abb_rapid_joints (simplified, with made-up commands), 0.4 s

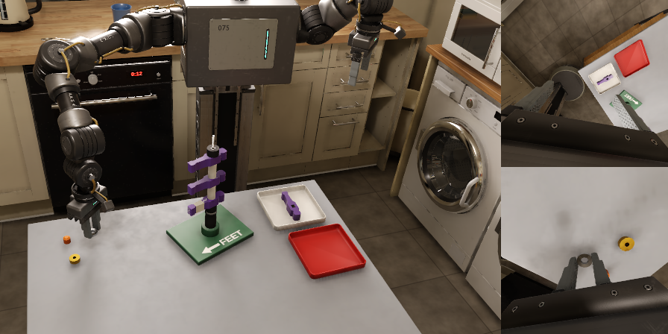R joints 95 51 -125 80 -60 9 -113, 531 -484 47, -1 1 -100, 81 -59 -1, 27. L joints 154 37 -124 122 -72 45 -142, 401 278 428, 0 0 -100, 78 -63 0, 110. Torso joints 717. Camera 1638 -355 1050, -78 22 -58, 22 97 7
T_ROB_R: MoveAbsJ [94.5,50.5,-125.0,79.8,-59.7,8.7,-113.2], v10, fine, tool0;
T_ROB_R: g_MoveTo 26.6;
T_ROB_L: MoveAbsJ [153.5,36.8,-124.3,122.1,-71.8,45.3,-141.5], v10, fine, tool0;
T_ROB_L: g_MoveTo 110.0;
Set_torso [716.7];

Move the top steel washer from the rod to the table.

T_ROB_R: MoveAbsJ [90.0,49.3,-125.1,76.3,-55.9,8.4,-113.6], v100, fine, tool0;
T_ROB_R: g_MoveTo 0.0;
T_ROB_L: MoveAbsJ [153.6,36.8,-124.2,122.1,-71.8,45.3,-141.4], v10, fine, tool0;
